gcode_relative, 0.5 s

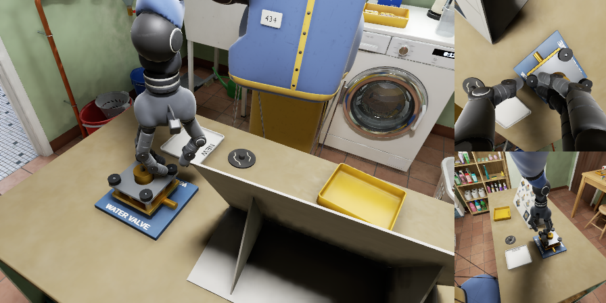R 685 -108 105, 0 0 -100, 62 -78 0, 25, tips 0 -25 177, 15 23 178, -15 23 178. Camera 1090 161 552, -71 -25 -66, -36 93 3

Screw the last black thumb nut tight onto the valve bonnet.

G91 G1 X-0.8 Y-0.3 Z-3.2 A0.0 B0.1 C16.8 S25.2
